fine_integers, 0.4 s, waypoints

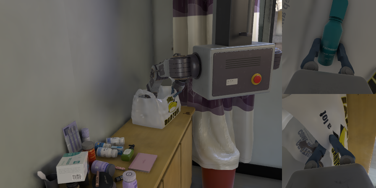R 538 66 152, 29 32 -90, -60 -68 -43, 0. L 568 218 24, 40 -7 -91, -54 -82 -17, 38. Base. Camera -928 608 639, 94 -20 -29, -23 -97 -5
53850,6640,15245,-25435,9617,-2199,0,56806,21800,2423,-28817,9138,-6392,3763,0,0,0

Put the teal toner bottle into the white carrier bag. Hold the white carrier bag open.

53851,6647,15249,-25435,9616,-2199,0,56805,21798,2325,-28814,9132,-6387,4870,-10,-8,3
